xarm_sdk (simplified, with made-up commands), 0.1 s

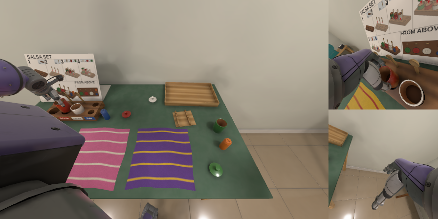R 458 -440 313, 0 0 -100, 100 0 0, 96, tips 15 -12 123, 21 106 124, 4 106 125, -13 107 122. L 250 758 112, 0 0 -100, -18 -98 0, 49, tips 15 -11 124, 24 -75 125, 6 -74 126, -10 -42 56. Base. Head 28 48. Camera 137 37 537, 59 31 -74, 47 -88 0
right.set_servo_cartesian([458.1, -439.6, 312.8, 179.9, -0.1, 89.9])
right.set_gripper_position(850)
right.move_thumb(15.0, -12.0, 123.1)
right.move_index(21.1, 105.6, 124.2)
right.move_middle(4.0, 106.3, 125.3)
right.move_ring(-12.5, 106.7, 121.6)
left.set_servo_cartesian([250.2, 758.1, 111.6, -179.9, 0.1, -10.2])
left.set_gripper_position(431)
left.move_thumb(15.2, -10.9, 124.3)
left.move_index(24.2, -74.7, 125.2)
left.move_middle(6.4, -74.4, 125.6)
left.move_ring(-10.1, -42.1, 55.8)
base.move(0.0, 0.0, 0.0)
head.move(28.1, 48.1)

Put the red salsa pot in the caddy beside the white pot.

right.set_servo_cartesian([458.1, -439.5, 312.6, 179.9, -0.1, 89.9])
left.set_servo_cartesian([247.4, 757.7, 111.1, -179.9, 0.1, -10.2])
left.set_gripper_position(299)
left.move_thumb(16.4, -32.9, 121.3)
left.move_index(22.8, -63.3, 123.2)
left.move_middle(6.1, -63.8, 122.8)
left.move_ring(-10.0, -42.1, 55.7)
base.move(0.0, -0.1, 0.0)
